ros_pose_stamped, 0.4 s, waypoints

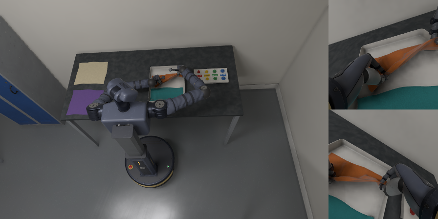R 575 -343 91, 0 17 -99, 100 -1 0, 0, tips 15 41 123, 17 54 123, 6 45 63, -11 43 56, -22 42 51. L 541 -183 26, 7 -33 -94, -98 -20 0, 0, tips 15 -38 125, 16 -53 126, 6 -44 69, -10 -40 62, -21 -40 56. Base. Camera -626 -380 1734, 46 9 -88, 1 -100 -9
right_pose: {position: {x: 0.5746, y: -0.3426, z: 0.0913}, orientation: {x: -0.708, y: -0.701, z: -0.061, w: 0.061}}
right_gripper: {position: 0.0000}
right_thumb: {thumb_x: 0.0151, thumb_y: 0.0409, thumb_z: 0.1226}
right_index: {index_x: 0.0167, index_y: 0.0545, index_z: 0.1234}
right_middle: {middle_x: 0.0064, middle_y: 0.0451, middle_z: 0.0627}
right_ring: {ring_x: -0.0105, ring_y: 0.0431, ring_z: 0.0561}
right_little: {little_x: -0.0220, little_y: 0.0418, little_z: 0.0511}
left_pose: {position: {x: 0.5406, y: -0.1829, z: 0.0265}, orientation: {x: 0.762, y: -0.624, z: 0.134, w: 0.107}}
left_gripper: {position: 0.0000}
left_thumb: {thumb_x: 0.0153, thumb_y: -0.0376, thumb_z: 0.1255}
left_index: {index_x: 0.0164, index_y: -0.0528, index_z: 0.1259}
left_middle: {middle_x: 0.0064, middle_y: -0.0439, middle_z: 0.0694}
left_ring: {ring_x: -0.0099, ring_y: -0.0402, ring_z: 0.0615}
left_little: {little_x: -0.0212, little_y: -0.0397, little_z: 0.0557}
base: {forward: 0.0000, left: 0.0000, turn_left: 0.000}

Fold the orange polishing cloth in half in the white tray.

right_pose: {position: {x: 0.5749, y: -0.3443, z: 0.0931}, orientation: {x: -0.708, y: -0.701, z: -0.065, w: 0.057}}
right_thumb: {thumb_x: 0.0171, thumb_y: 0.0569, thumb_z: 0.1156}
right_index: {index_x: 0.0189, index_y: 0.0393, index_z: 0.1165}
right_middle: {middle_x: 0.0064, middle_y: 0.0448, middle_z: 0.0632}
right_ring: {ring_x: -0.0108, ring_y: 0.0434, ring_z: 0.0560}
right_little: {little_x: -0.0214, little_y: 0.0415, little_z: 0.0514}
left_pose: {position: {x: 0.5415, y: -0.1825, z: 0.0325}, orientation: {x: 0.760, y: -0.628, z: 0.129, w: 0.107}}
left_thumb: {thumb_x: 0.0163, thumb_y: -0.0576, thumb_z: 0.1185}
left_index: {index_x: 0.0189, index_y: -0.0358, index_z: 0.1196}
left_middle: {middle_x: 0.0063, middle_y: -0.0439, middle_z: 0.0646}
left_ring: {ring_x: -0.0099, ring_y: -0.0412, ring_z: 0.0579}
left_little: {little_x: -0.0213, little_y: -0.0407, little_z: 0.0531}
